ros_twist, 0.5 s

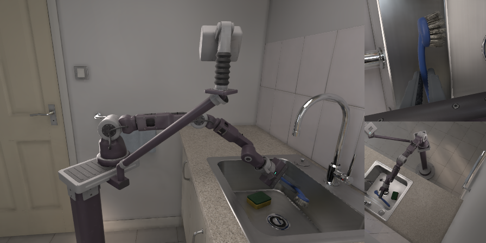R 568 -590 872, 51 -64 -58, -50 33 -80, 12. Camera -315 -684 1359, 76 60 -27, 62 -78 2

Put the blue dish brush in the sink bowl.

twist: {linear: {x: -0.015, y: -0.012, z: -0.162}, angular: {x: 0.05, y: 0.04, z: -0.03}}
gripper: {position: 0.008}
